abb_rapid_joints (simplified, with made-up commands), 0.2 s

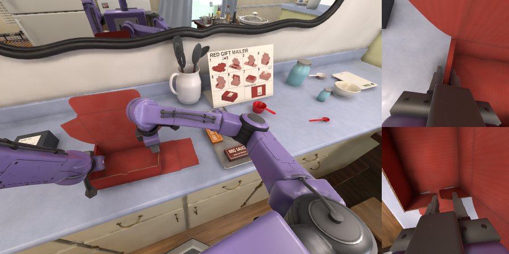R joints 77 25 109 101 -64 -129 32, 502 -50 79, 19 -2 -98, 98 -11 19, 35. L joints 147 -5 10 119 53 11 -59, 544 179 29, 57 2 -82, -13 -98 -12, 19. Torso joints 753. Base. Camera 118 -37 555, 63 -28 -72, -42 -91 0
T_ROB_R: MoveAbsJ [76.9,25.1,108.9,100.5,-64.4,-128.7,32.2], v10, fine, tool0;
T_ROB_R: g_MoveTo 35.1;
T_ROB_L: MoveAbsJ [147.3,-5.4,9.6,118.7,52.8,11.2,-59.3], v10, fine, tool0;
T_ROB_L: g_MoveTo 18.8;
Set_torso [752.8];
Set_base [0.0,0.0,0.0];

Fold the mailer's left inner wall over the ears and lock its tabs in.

T_ROB_R: MoveAbsJ [81.5,25.2,108.2,99.3,-58.4,-130.5,37.4], v100, fine, tool0;
T_ROB_R: g_MoveTo 36.7;
T_ROB_L: MoveAbsJ [147.0,-4.5,10.1,119.2,50.7,14.2,-59.2], v20, fine, tool0;
T_ROB_L: g_MoveTo 0.3;
Set_torso [750.4];
Set_base [-0.1,0.0,0.0];
